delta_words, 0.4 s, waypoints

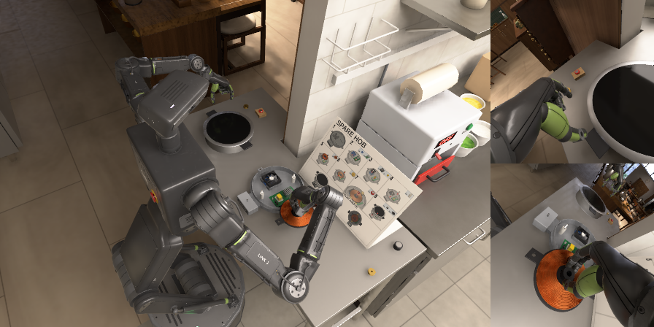R 222 1118 728, 1 100 1, -52 0 85, 19, tips 15 29 124, 24 64 126, 6 62 125, -11 42 56, -22 41 51. L -84 1092 1323, 6 98 -18, -94 -1 -35, 47, tips 15 -4 124, 15 -90 125, 6 -44 74, -10 -41 66, -21 -39 59. Base. Camera 1205, 2 76 65, 100 -2 0

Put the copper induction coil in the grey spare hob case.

R left 45 up 10 away 106 tipaway 1 close 15t501517495i499490497m500493497r500500500l500500500 L right 0 open 1t500499500i500499500m500500500r500500500l500500500 B500500500
